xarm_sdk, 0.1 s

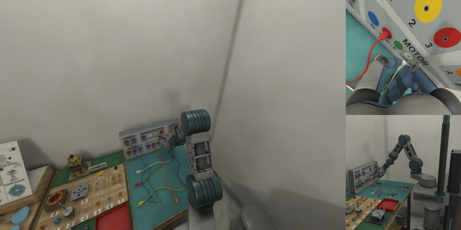R 675 -103 85, 70 6 -71, 9 -100 0, 7, tips 0 -18 158, -23 0 94, 0 8 157, 17 0 122. Base. Camera 22 126 762, 79 -35 -51, -41 -91 0
arm.set_servo_cartesian([675.5, -102.8, 85.4, -179.8, -44.8, 4.8])
arm.set_gripper_position(34)
arm.move_thumb(0.0, -17.5, 158.2)
arm.move_index(-22.8, 0.0, 93.8)
arm.move_middle(0.0, 8.0, 156.7)
arm.move_ring(17.2, 0.0, 122.1)
base.move(0.0, 0.0, 0.0)

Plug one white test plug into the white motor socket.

arm.set_servo_cartesian([675.3, -102.9, 85.5, -179.8, -44.8, 4.8])
arm.set_gripper_position(0)
arm.move_thumb(0.0, -7.3, 153.5)
arm.move_index(-23.7, 0.0, 98.5)
arm.move_middle(0.0, -6.1, 148.0)
arm.move_ring(24.2, 0.0, 108.2)
base.move(0.2, 0.0, 0.0)
